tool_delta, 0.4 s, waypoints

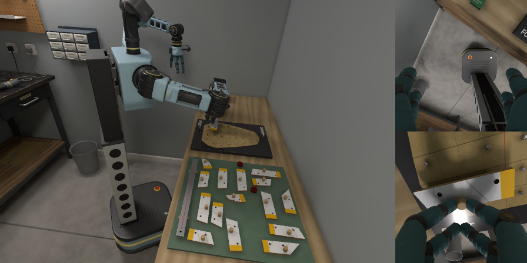R 107 609 1100, -11 99 3, -35 -1 -94, 9, tips 19 -12 132, 19 13 132, -19 5 131, -19 -8 130. L -113 386 1347, 0 100 0, 40 0 -91, 112, tips 19 66 131, 19 -66 131, -19 -66 131, -19 66 131. Base. Camera 678, 3 54 84, 100 -5 0

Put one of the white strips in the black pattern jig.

R502499514500501500491t500505499i500493498m500496498r500504498 L500500500500500500500 B500500500
